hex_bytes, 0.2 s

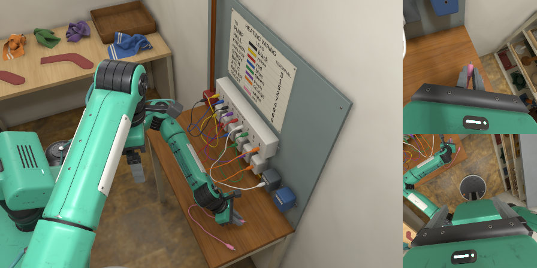R -142 577 455, 0 100 0, 16 0 -99, 110. L 139 1185 613, 61 79 -7, -11 0 -99, 13. Base. Camera 2110, 0 74 67, 100 1 0

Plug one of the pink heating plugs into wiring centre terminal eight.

7FB8027FF8008008000008CE7DE7C29197FB6B7FFE800800800
